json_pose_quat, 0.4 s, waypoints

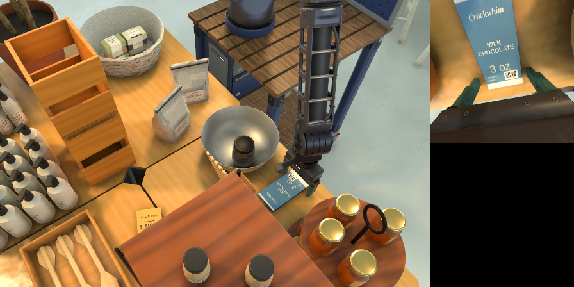R 445 542 763, 0 0 -100, 0 -100 0, 98. Camera 973 830 1758, -33 -46 -82, -81 59 0
{"arm": {"position": [0.445, 0.542, 0.763], "rotation": [0.001, 1.000, 0.000, 0.001], "gripper": 0.098}}

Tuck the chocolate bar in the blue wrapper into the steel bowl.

{"arm": {"gripper": 0.064}}
